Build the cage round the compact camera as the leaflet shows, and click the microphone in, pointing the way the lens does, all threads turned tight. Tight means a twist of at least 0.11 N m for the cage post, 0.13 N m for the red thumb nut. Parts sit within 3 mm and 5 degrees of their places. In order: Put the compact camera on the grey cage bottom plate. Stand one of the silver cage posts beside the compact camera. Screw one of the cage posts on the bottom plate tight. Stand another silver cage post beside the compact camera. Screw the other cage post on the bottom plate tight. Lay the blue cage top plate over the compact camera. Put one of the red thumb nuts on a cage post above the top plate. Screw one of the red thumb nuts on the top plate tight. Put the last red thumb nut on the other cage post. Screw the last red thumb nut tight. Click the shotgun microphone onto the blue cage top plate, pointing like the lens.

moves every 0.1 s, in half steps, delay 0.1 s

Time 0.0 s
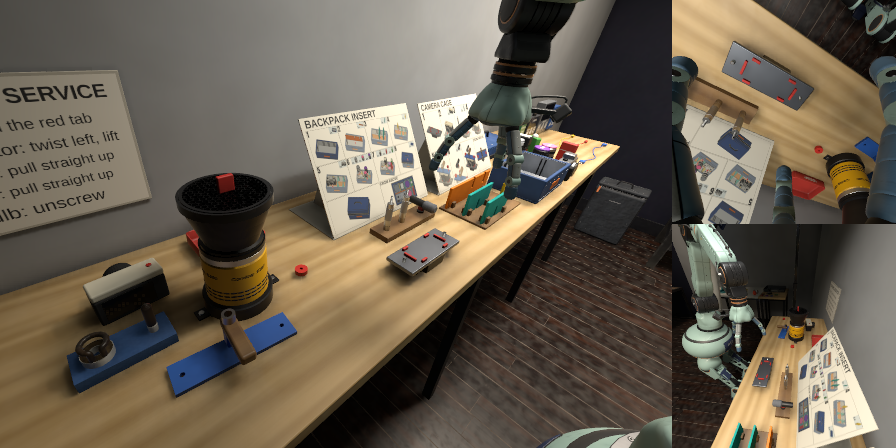C532 R574553387501600500428500431142t500418647i571541647m429541647e574454308

hold
B505501500
B518504498
B533507497
B544509496
B545509496
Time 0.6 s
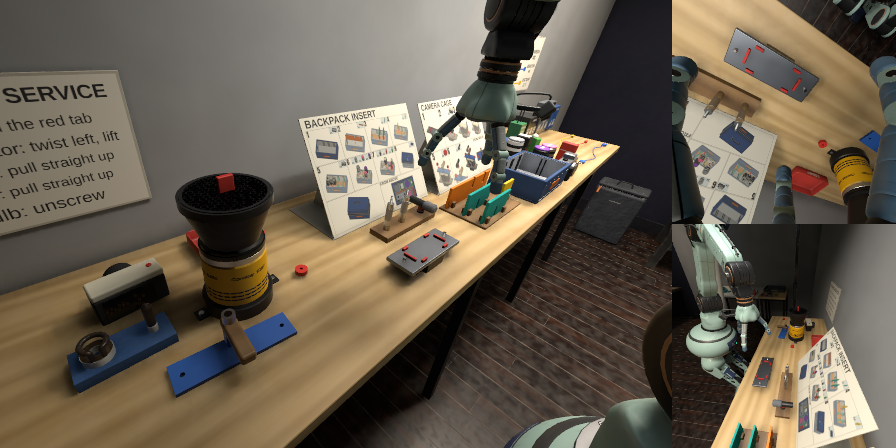C532 R564553394501600500427500432142t500418647i571541647m429541647e564454315

B537508497
B522505498
hold
hold
hold
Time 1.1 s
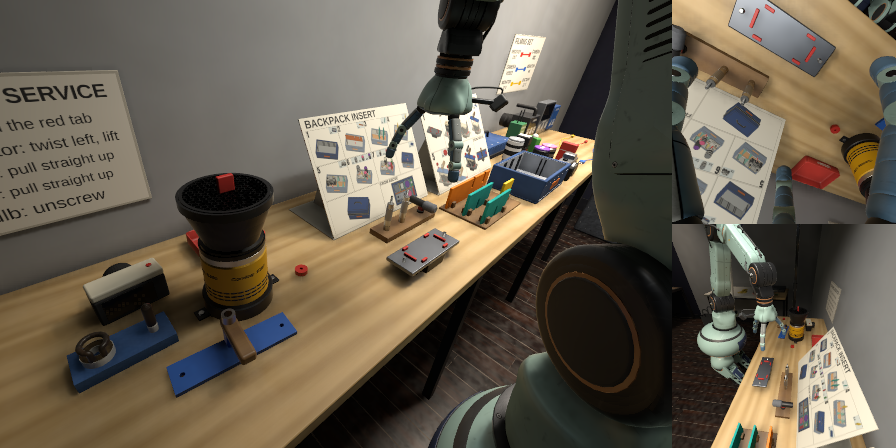C532 R556553400501600500427500432142t500418647i571541647m429541647e555454321

hold
hold
hold
hold
R482494494500506500500t500504500i496498500m504498500
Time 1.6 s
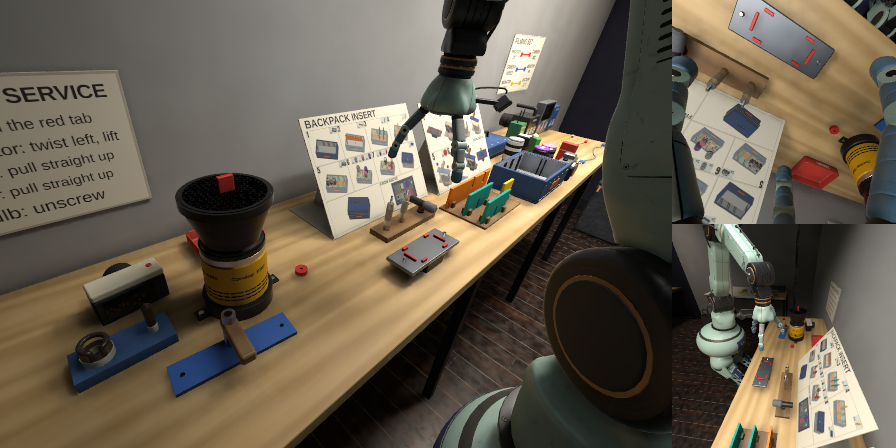C532 R556553400501600500427500432142t500418647i571541647m429541647e555454321

R460488489500512500500t500512500i490494500m510494500
R439482482500522500500i490494500m510494500
R427478477500532500500t500510499i491495499m509495499
R412474474498546501500t500506500i491495500m509495500
R402474472498558501500t500505500i490495500m510495500
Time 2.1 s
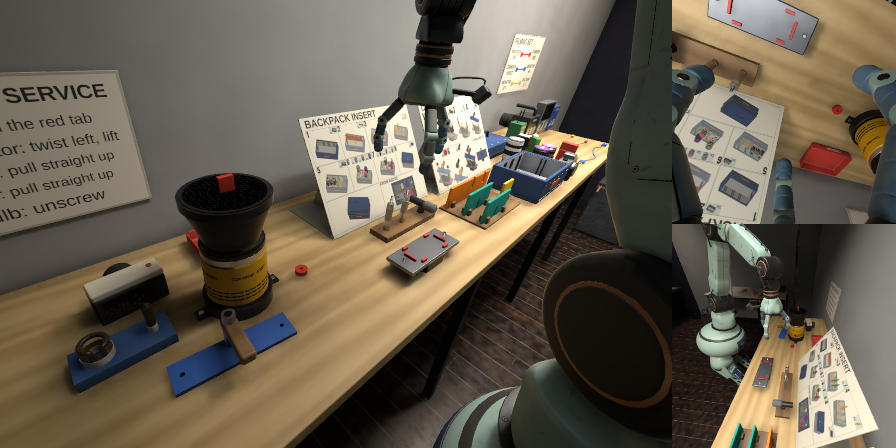C532 R539548395501600500412501453117t500433647i557533647m443533647e552453316

R398474470498568501500t500505500i490494500m510494500
R398474470498572501500t500507500i496498500m504498500
R397476468498574501500t500508500i496498500m504498500
R394478468498578501500t500508500i498498500m502499500
R394480468500578503500t500503500i489494499m511494499
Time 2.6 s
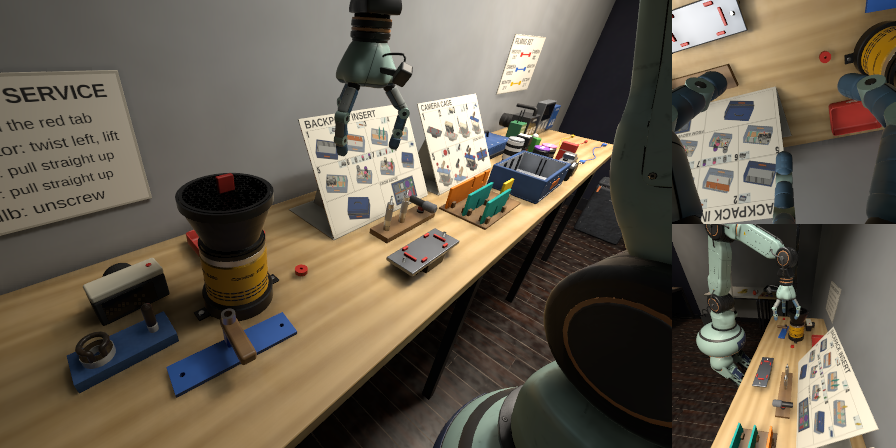C532 R511542387502600500402502519096t500443647i548528647m452528647e548453313

R395482470500576503500i499499500m501499500
R394486468497578503500i498499500m502498500
R394490468497578503500t500502500i504502500m496502500
R392492469498578501500
R394494468498576501500
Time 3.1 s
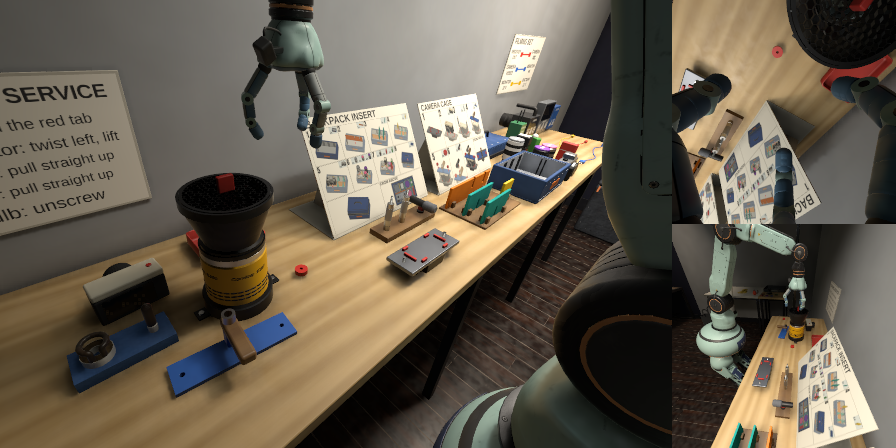C532 R483538379501600499439501579091t500445647i546526646m454526647e539456316

R394498465500576503500
R395500467500576503500
R394502465498578501500
R393506466498578501500
R393512466498578501500
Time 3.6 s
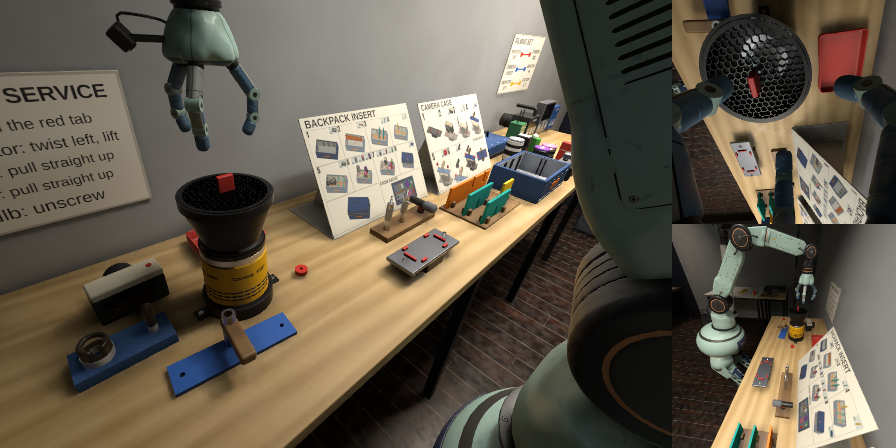C532 R454538370500600500507500600092t500446647i547527646m453527646e524463320

R397520465498576501500
R404536468500576500500
R411554470501576502500
R422574474501576502500
R434586479500574503500
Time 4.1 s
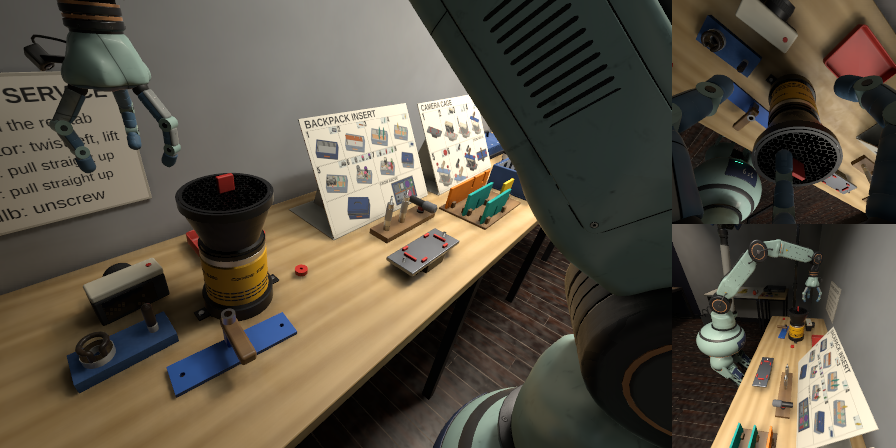C532 R429550361500600500571500571092t500446647i547527646m453527646e506477322

R449596485498566501500
R460604489500558500500
R472606494501544502500
R482604494501532502500
R489592496501520502500
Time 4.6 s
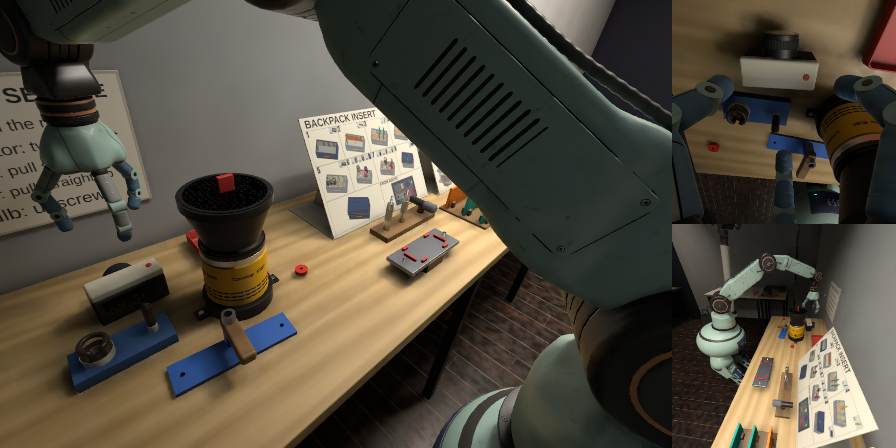C532 R419577358500600501595500530092t500446647i547527646m453527646e495490324

R494578499500510503500
R497562500
R500544500500500500500
R502524499
hold
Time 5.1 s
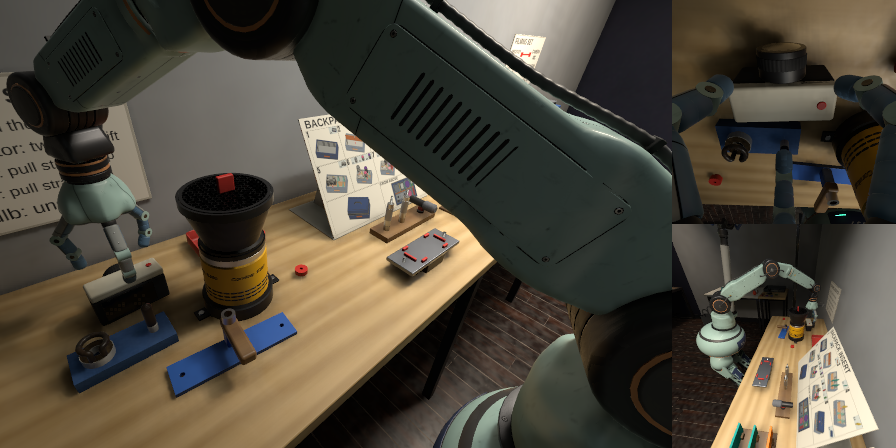C532 R418591358500600500597500526092t500446647i547527646m453527646e491496325

hold
hold
R498506501500498500500
R497516500500494500500
R497522500
R500524500500496500500
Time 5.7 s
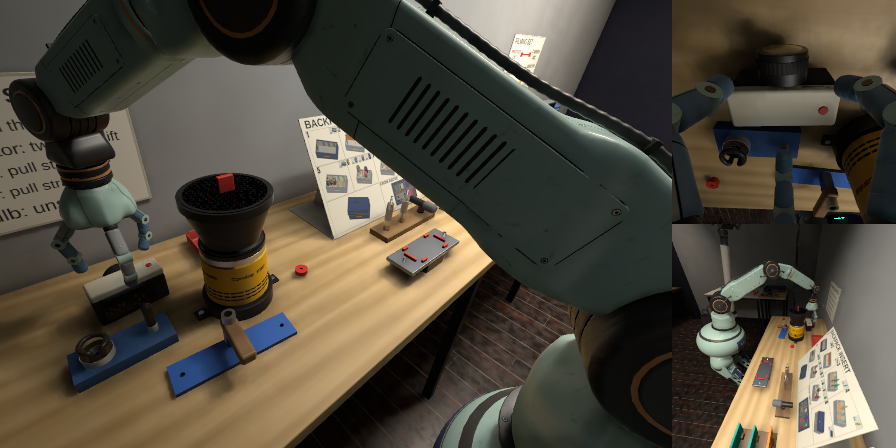C532 R417594358500600500596500528092t500446647i547527646m453527646e491497325

R500520500
R500516500
R500508500
R500504500
hold
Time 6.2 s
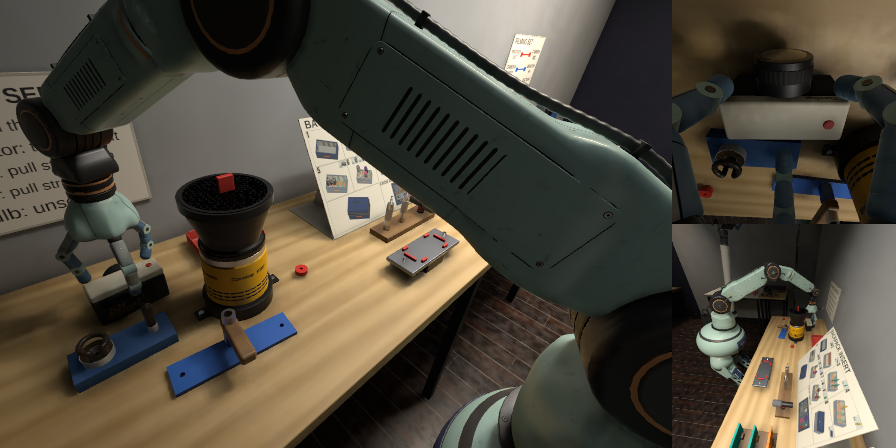C532 R417598358500600500596500529092t500446647i547527646m453527646e490499326

hold
R500512500t500506500i495497500m505497500
R500522500t500512500i489494500m511494500
R500526500t500512500m511494500
R498522501t500512500i490494500m510494500
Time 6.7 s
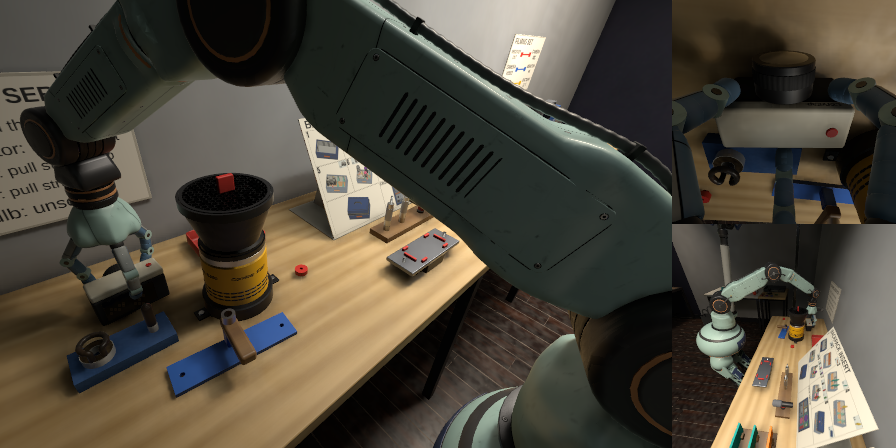C532 R417602358500600500596500529073t500456647i539522646m461522646e489501326

R500512500t500512500i490494500m510494500
R500504500t500506499i493496499m506496499
Rt500515495i481489493m519489493
Rt500524490i470484486m532482485
Rt500527489i467483483m535480482
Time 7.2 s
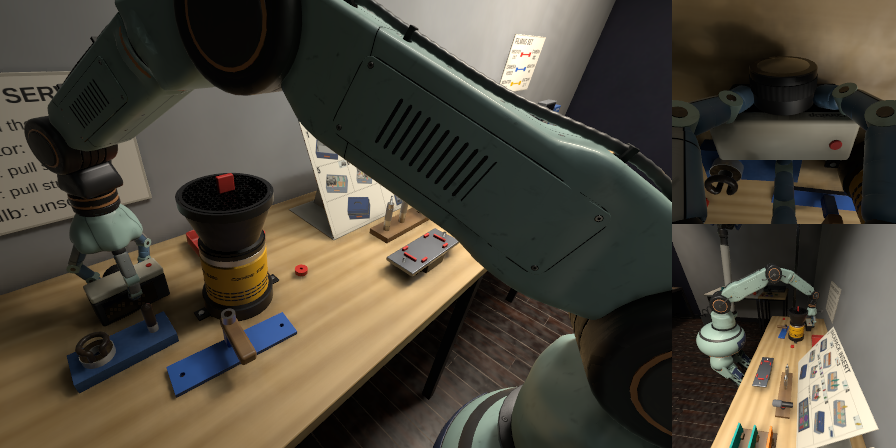C532 R417603358500600500596500529054t500466645i530516645m469518646e488502326

Ri468484484
Rt500525490m534480482
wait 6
R503476500
R503452500
R500428500501496502500i468485484m533479482
R502414499500492500500
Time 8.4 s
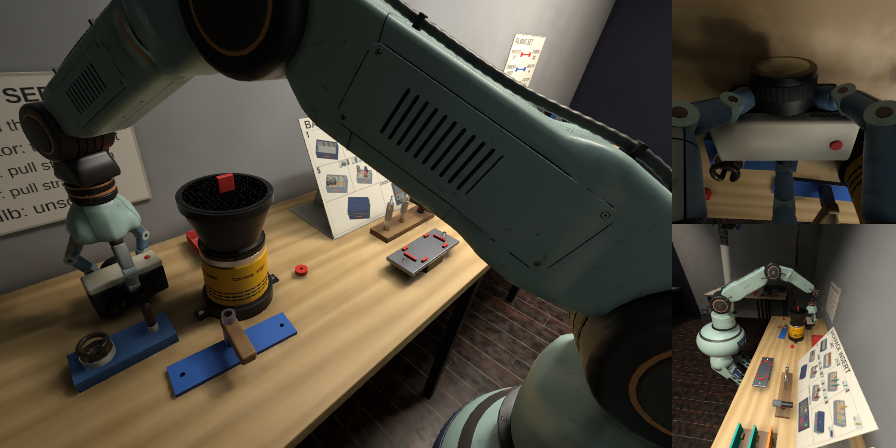C532 R417595358499600501595500530054t500466645i530516645m468518646e491497325

R506398501500484500500
R510390502500478500500
R514386504500470500500
R517386505500464500500
R522388505500458500500
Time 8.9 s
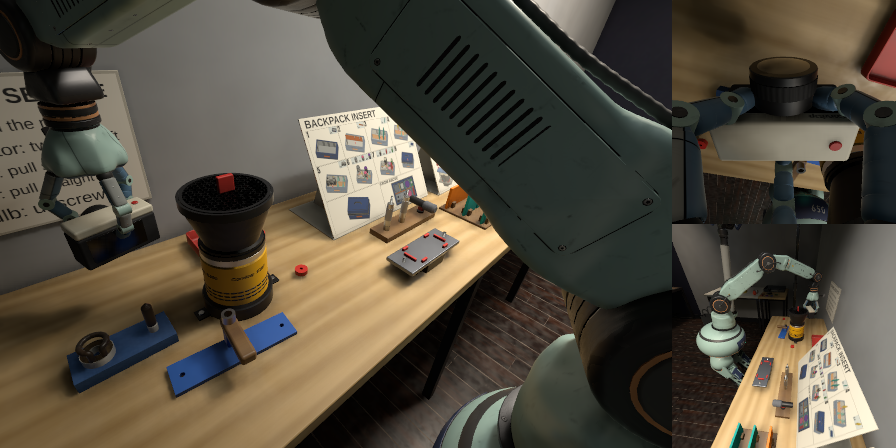C532 R420566359499600501586501551054t500466645i530517645m468518646e498485323

R530390509499452498500
R539394512499450498500
R547398513500450500500
R560406516500448500500i468486484
R573416520500446500500
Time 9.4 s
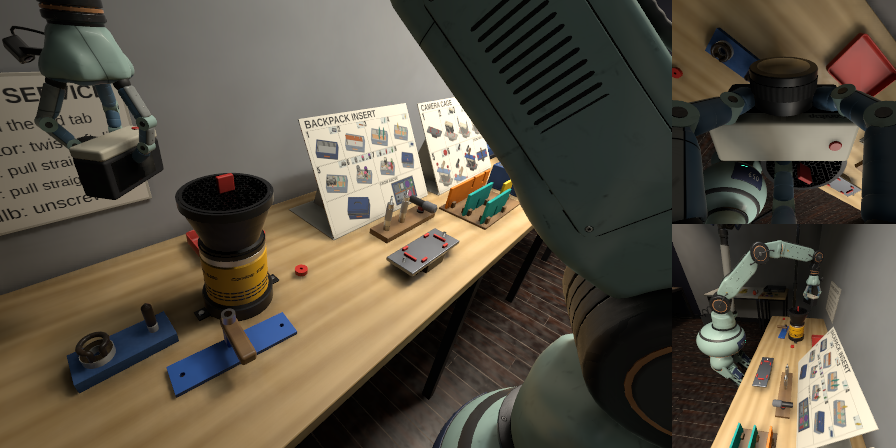C532 R432538362499600500553501585054t500466645i530517645m468518646e509473321

R587436524500448500500
R598456528502448499500
R604476529502448499500
R608488531502448499500
R609498532502448499500
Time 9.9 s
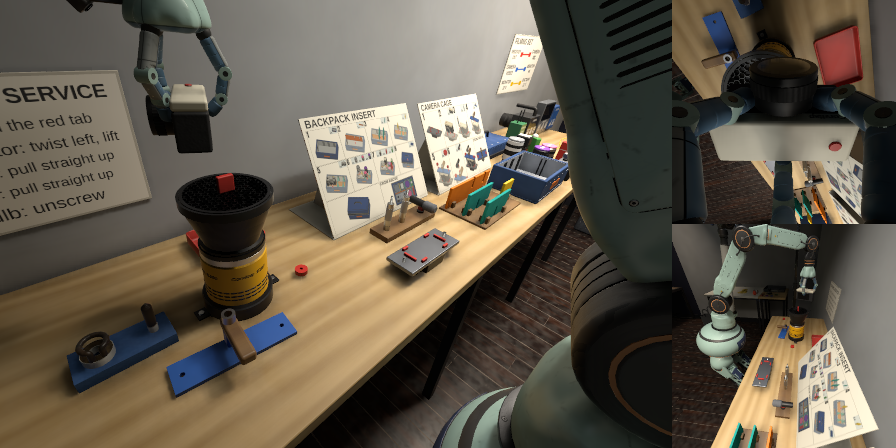C532 R458528369499600500506500600054t500466645i529517645m468518646e529460317

R608504531500448500500
R606512529499450498500
R609518530500448497500
R606524529502448499500
R605528530502448499500m535480481
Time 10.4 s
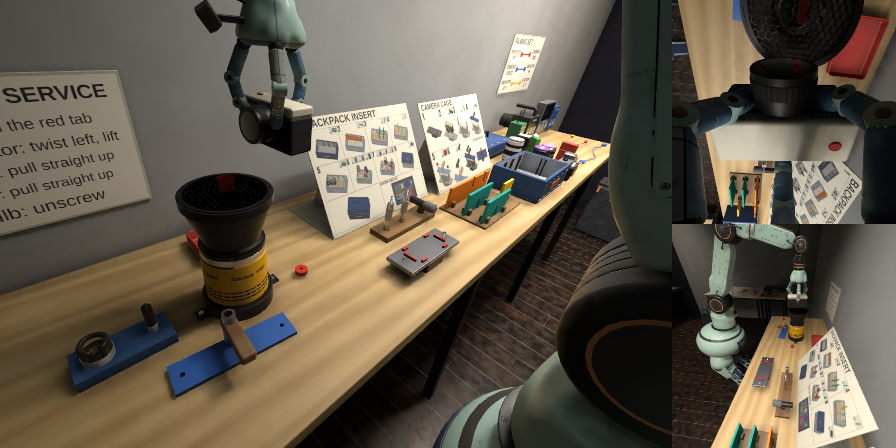C532 R487532377499600499458500591054t500466645i529517645m468518646e544453312

R604534529502448499500
R601540529502448499500
R597546527502448499500
R597548527502448499500
R596552525502448499500
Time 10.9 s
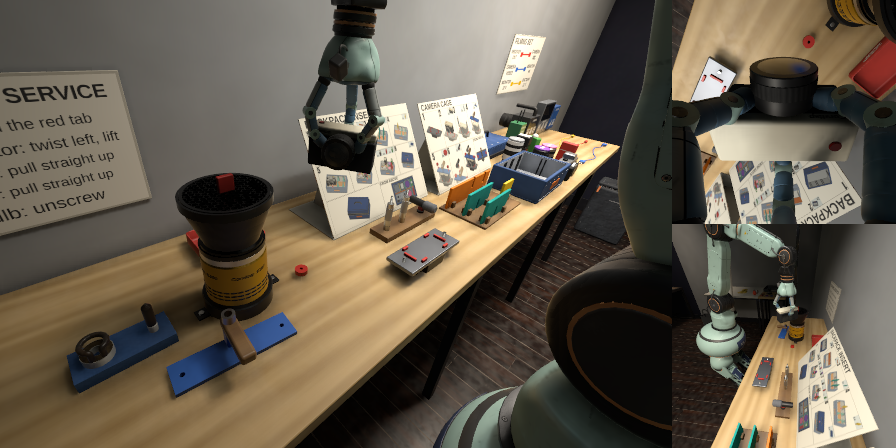C532 R515544384499600499420500560054t500466645i529517645m468518646e550452310

R593556525503448497500
R593560525503448497500
R591562526500448497500
R588564526500450497500
R587566524502452499500t499524491i469486485
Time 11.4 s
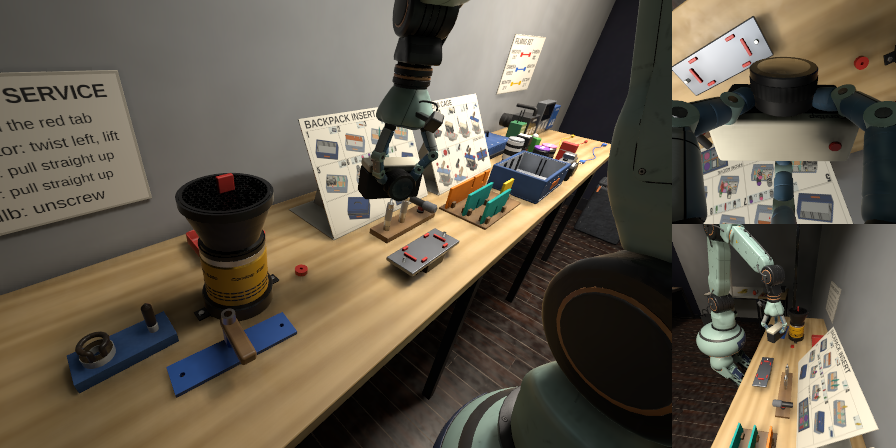C532 R539561390500600499401500515054t500466645i529517645m468518646e552453317

R587568522502458499500
R583564523502466499500
R573558520502472499500
R562550516503478497500
R549538512503486497500
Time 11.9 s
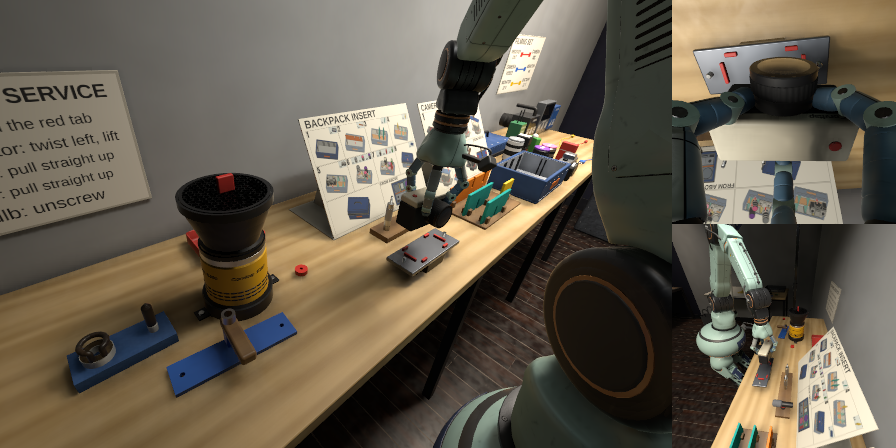C532 R560578395500600499401500484054t500466645i529517645m468518646e556458330

R533526509502492499500
R518514506
hold
hold
hold
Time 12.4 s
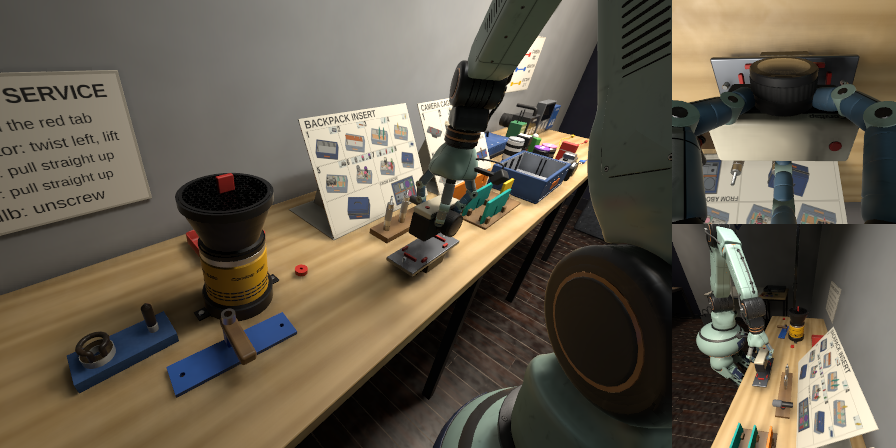C532 R565582396500600500402500480054t500466645i529517645m468518646e557459333

R499508498500498500500
R499520498500496500500
R499528498500496500500
R499534498
R500534500t499524491i470487486m536480480
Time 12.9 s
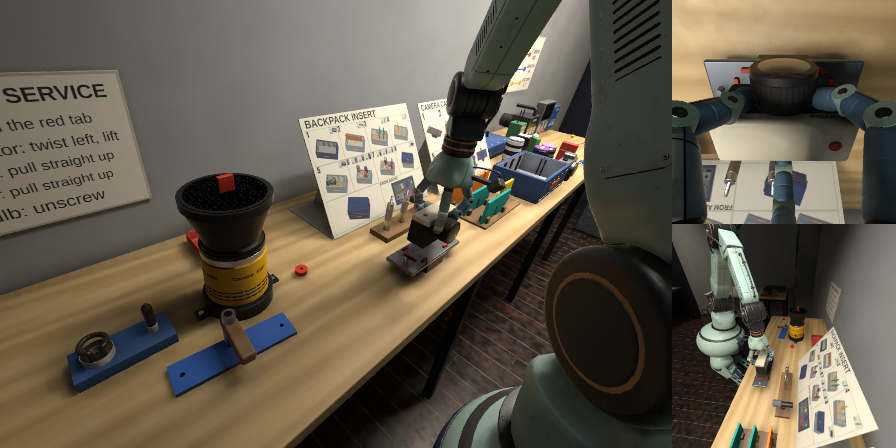C532 R565588396500600500402500478054t500466645i529517645m468518646e557462337

R500532500
R500526500
R500518500
R500508500
hold
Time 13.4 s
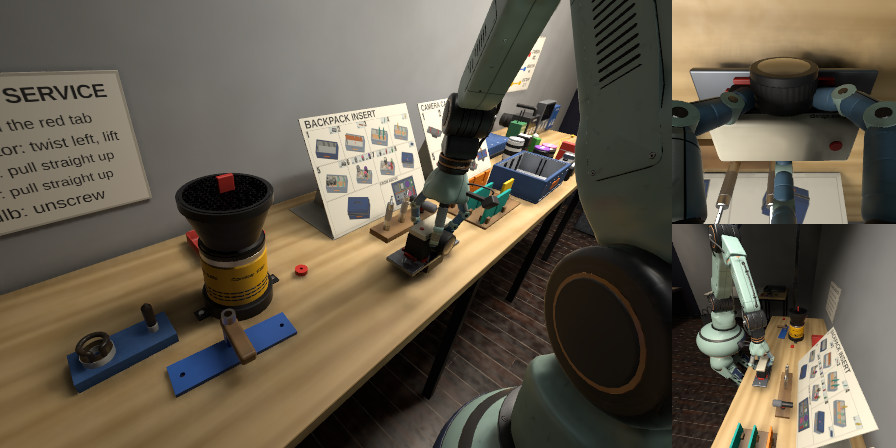C532 R565594396500600500402500478054t500466645i530517645m468518646e557464342

hold
R500502500t500512497i484493495m519489493
Rt500500499i499500500m501500500
Rt500498500i502501500m498501500
Rt500496500i503502500m497502500
Rt500489500i510506500m492505500
R500502500t500485501i514508501m488507501
Rt500488501i511507501m492505501
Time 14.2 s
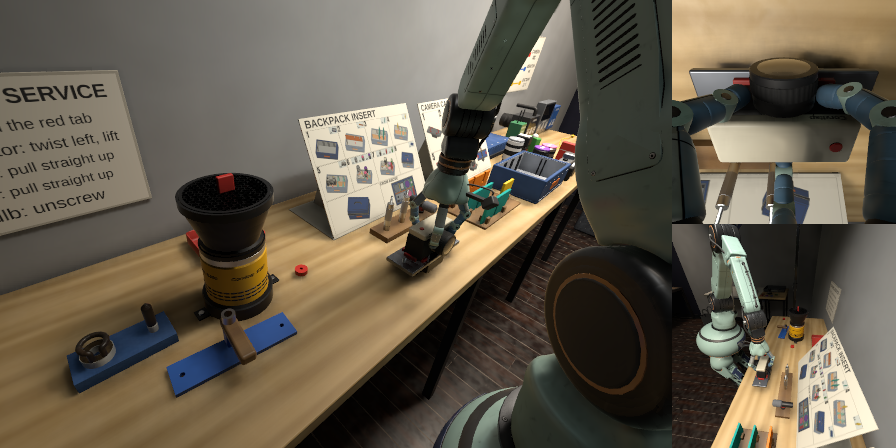C532 R565595396500600500402500478075t500455646i539522646m460523646e557465342

Rt500495501i505503501m497502500
hold
Rt500501500
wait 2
R500482500t500512500i490494500m510494500
R500464500
R498446504t500512500i490494500m510494500
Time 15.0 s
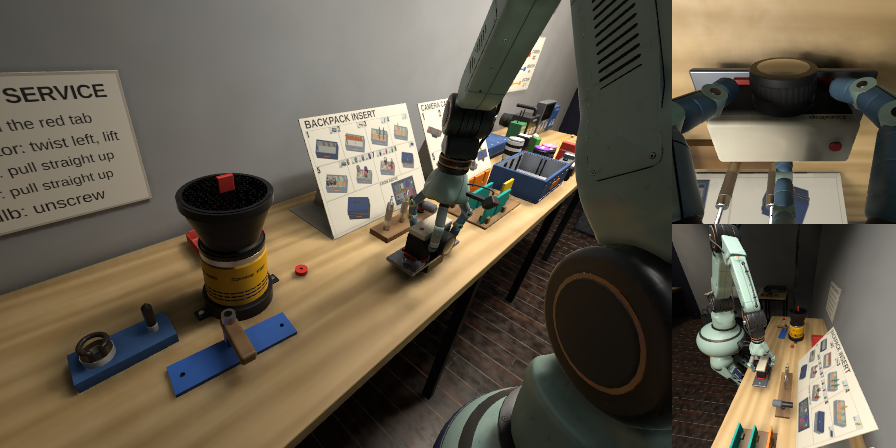C532 R565592396500600500402500478074t500456647i540523647m461523647e557463339

R496438514499498498500t500512500i489494500m510494500
R490442542499492498500t500512500i489494500m510494500
R484454570500484500500t500512500i489494500m510494500
R481468588500480500500t500505500i495497500m509495500
R481480593500478500500t500505500i495497500m504497500
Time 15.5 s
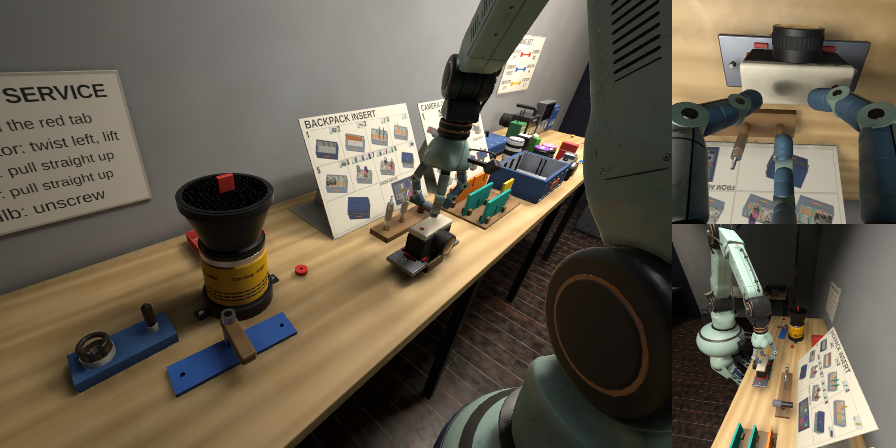C532 R562578407501600500405501470039t500474647i524514647m475514647e556463340

R481490593501478502500t500502499i497498499m502499499
R481496590501478502500t500508497i490494496m507496496
R484506578500478500500t500503499i496498498m504498499
R487514563500478500500t500505498i493496497m508496497
R492522540503482500500t500506498i491495496m510495496
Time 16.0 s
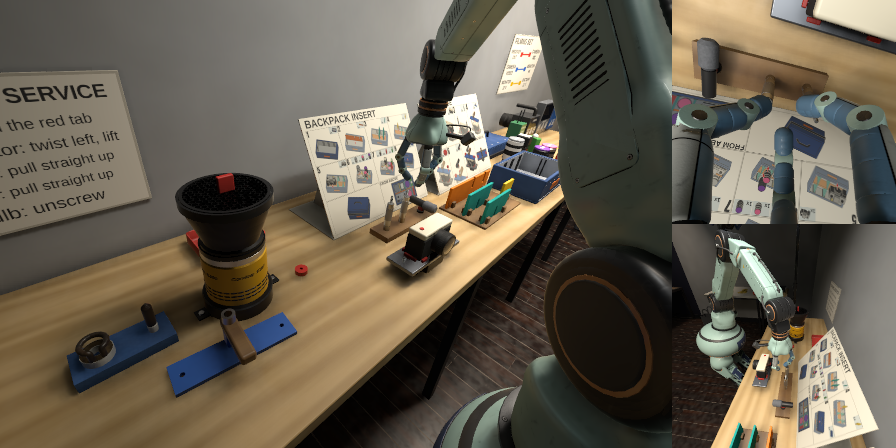C532 R558577431501600499413500451023t500480645i517510645m483510645e556476355

R496526521503488500500t500497502i504502502m497502502
R499516508
hold
hold
R499500498t500499500
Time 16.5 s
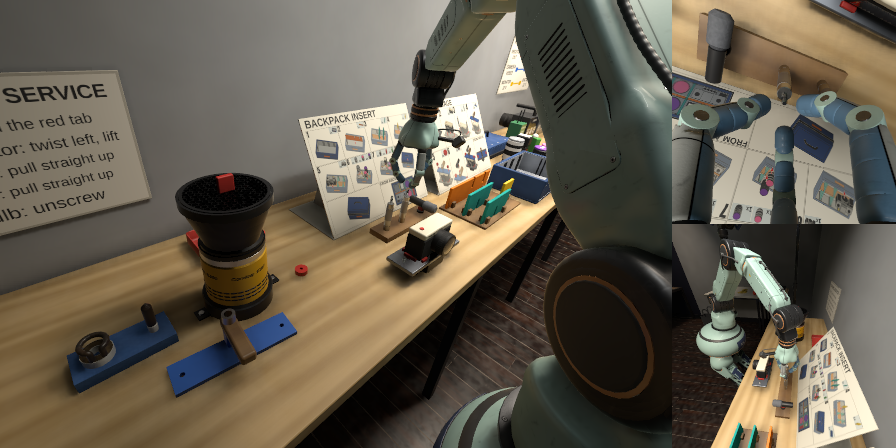C532 R557580435501600499417501445028t500478647i519511646m481511646e556479358

hold
hold
R500502500
hold
hold
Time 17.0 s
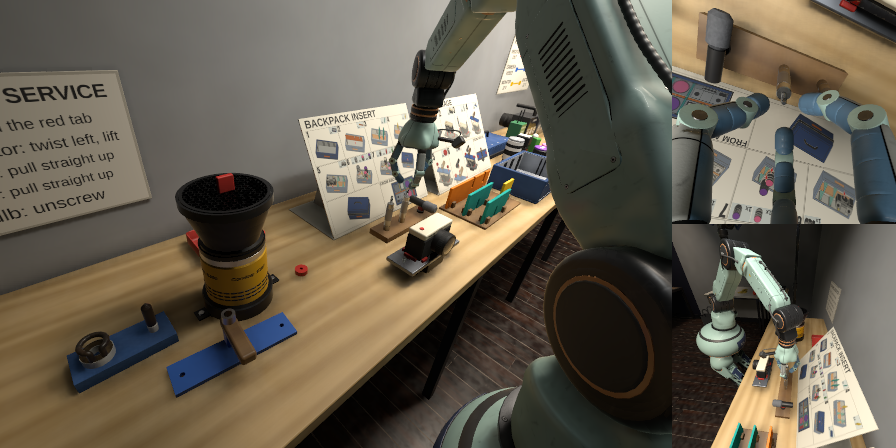C532 R557581435501600500417501445029t500477647i520511646m481511646e555479358

hold
R500510500
R500520500
R500528500
R500530500
R500532500
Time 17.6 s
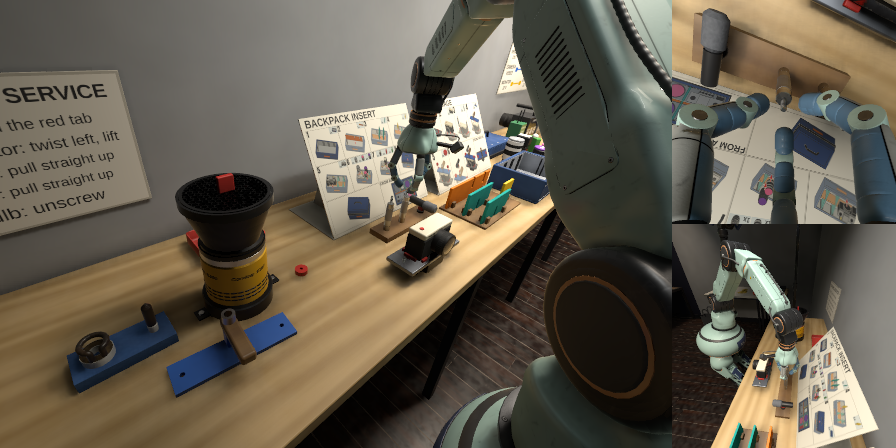C532 R557585435501600499417500445029t500477647i520511646m481511646e555481359

R500532500
R500526500
R500520500
hold
hold
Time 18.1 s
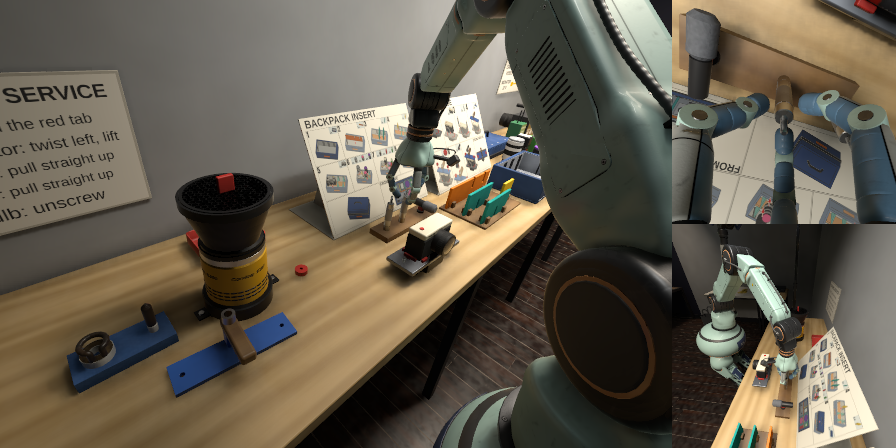C532 R557592435501600499417500445029t500477647i520511646m481511646e555483361

hold
Rt500505500i496498500m504497500
hold
Rt500505500i496498500
Rt500505500i496498500m504498500
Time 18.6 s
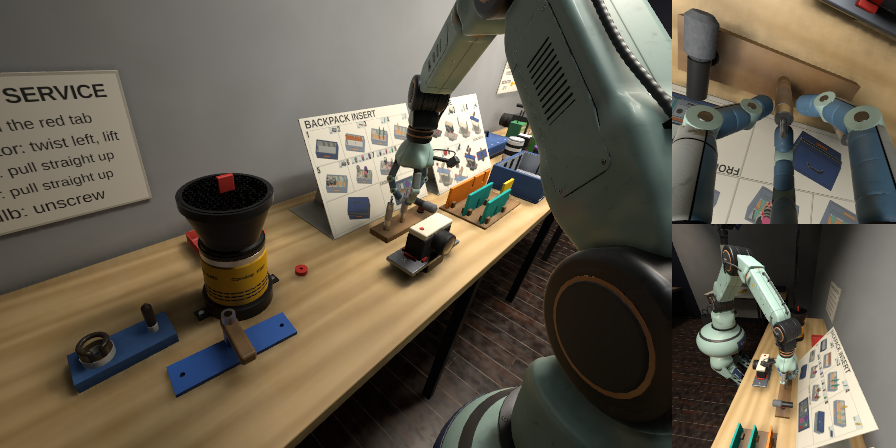C532 R557592435501600500417501445021t500482647i517510646m484509646e555483361

Rt500505500i496498500m504498500
Rt500505500i496498500m504498500
Rt500505500i496497500m504497500
Rt500505498i494496497m506496497
Rt500515491i481489487m519489487
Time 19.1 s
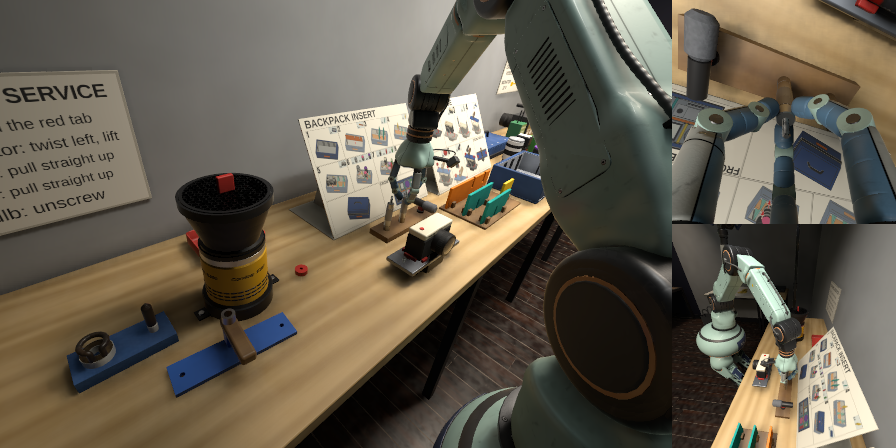C532 R557592435501600500417501445013t500487648i513508647m487507647e555483361

R500502500t500524483i470483475m530483475
Rt500527482i468482473m532482472
Rt500526483
Rt500525483
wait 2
R500482500500494500500
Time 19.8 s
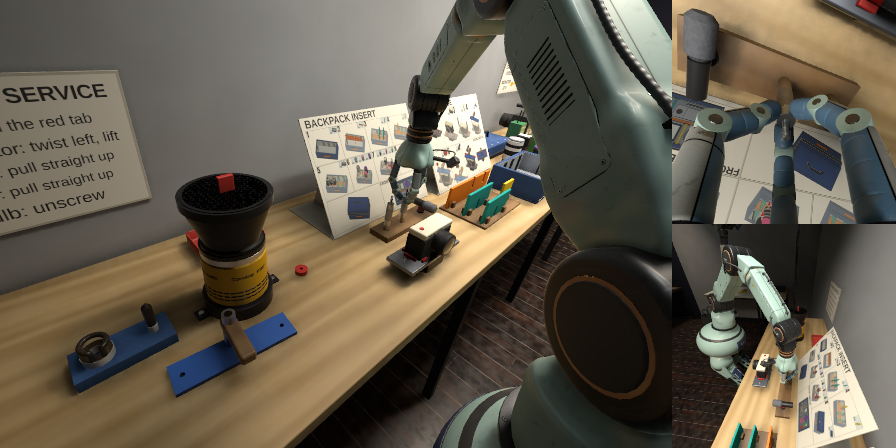C532 R557592435501600500417501445010t500489645i512507646m488507646e555483361

R502464499500490500500
R508452491500484500500
R519448479500478500500
R538454461500474500500
R554464446500474500500
